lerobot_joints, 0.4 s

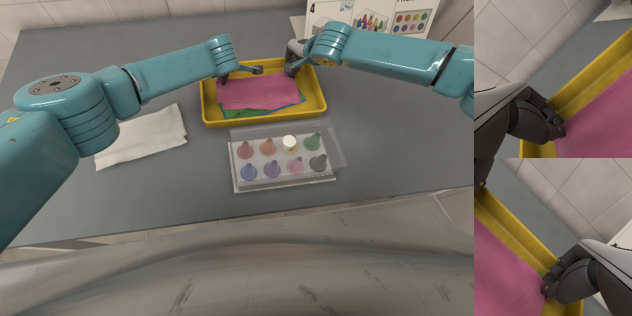R joints 68 42 -85 83 34 -47 60, 605 -245 29, 8 0 -100, 100 3 8, 0, tips 16 39 124, 21 52 125, 5 49 124. L joints 71 -6 -91 50 28 -60 76, 612 -41 25, 8 1 -100, -100 -3 -8, 0, tips 15 -39 125, 21 -53 125, 5 -51 125. Torso joints 335. Base. Head -9 66. Camera 117 -9 547, 40 -6 -91, -15 -99 0
{"right_j1.pos": 67.7, "right_j2.pos": 42.2, "right_j3.pos": -84.6, "right_j4.pos": 82.8, "right_j5.pos": 34.0, "right_j6.pos": -46.5, "right_j7.pos": 60.0, "right_grip.pos": 0, "right_thumb_x.pos": 16.1, "right_thumb_y.pos": 39.5, "right_thumb_z.pos": 124.0, "right_index_x.pos": 21.3, "right_index_y.pos": 52.3, "right_index_z.pos": 125.4, "right_middle_x.pos": 4.6, "right_middle_y.pos": 49.4, "right_middle_z.pos": 124.3, "left_j1.pos": 71.4, "left_j2.pos": -5.6, "left_j3.pos": -90.9, "left_j4.pos": 49.8, "left_j5.pos": 28.1, "left_j6.pos": -59.6, "left_j7.pos": 76.4, "left_grip.pos": 0, "left_thumb_x.pos": 15.3, "left_thumb_y.pos": -38.5, "left_thumb_z.pos": 125.2, "left_index_x.pos": 21.1, "left_index_y.pos": -53.1, "left_index_z.pos": 125.2, "left_middle_x.pos": 5.1, "left_middle_y.pos": -51.2, "left_middle_z.pos": 125.2, "t1.pos": 334.9, "forward.pos": 0.0, "left.pos": 0.0, "turn_left.pos": 0.0, "pan.pos": -8.6, "tilt.pos": 65.8}

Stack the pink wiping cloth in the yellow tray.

{"right_j1.pos": 67.7, "right_j2.pos": 42.2, "right_j3.pos": -84.6, "right_j4.pos": 82.7, "right_j5.pos": 34.0, "right_j6.pos": -46.5, "right_j7.pos": 59.9, "right_grip.pos": 24, "right_thumb_x.pos": 14.8, "right_thumb_y.pos": 27.0, "right_thumb_z.pos": 124.5, "right_index_x.pos": 21.2, "right_index_y.pos": 65.2, "right_index_z.pos": 125.0, "right_middle_x.pos": 4.2, "right_middle_y.pos": 65.4, "right_middle_z.pos": 125.0, "left_j1.pos": 71.4, "left_j2.pos": -5.6, "left_j3.pos": -90.9, "left_j4.pos": 49.7, "left_j5.pos": 28.1, "left_j6.pos": -59.6, "left_j7.pos": 76.4, "left_grip.pos": 24, "left_thumb_x.pos": 15.0, "left_thumb_y.pos": -27.0, "left_thumb_z.pos": 123.8, "left_index_x.pos": 21.1, "left_index_y.pos": -65.8, "left_index_z.pos": 125.2, "left_middle_x.pos": 4.1, "left_middle_y.pos": -65.5, "left_middle_z.pos": 125.2, "t1.pos": 334.9, "forward.pos": 0.0, "left.pos": 0.1, "turn_left.pos": 0.0, "pan.pos": -8.6, "tilt.pos": 65.8}
